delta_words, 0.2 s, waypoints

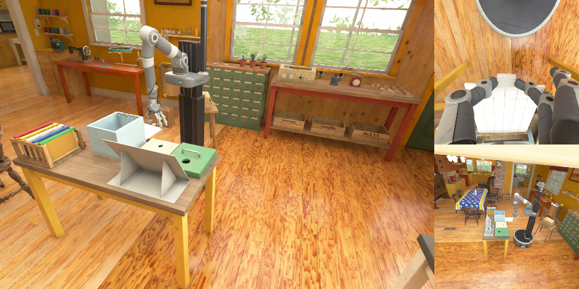R -485 806 1745, -1 100 -9, 91 -3 -42, 33, tips 0 -30 175, 30 96 176, 0 26 177, -30 95 177. Base. Camera 844, 2 49 87, 100 -4 0

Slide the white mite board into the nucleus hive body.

R left 6 down 1 near 1 ccw 2 close 15t500524491i500500500m500464484r500500500 B500500500
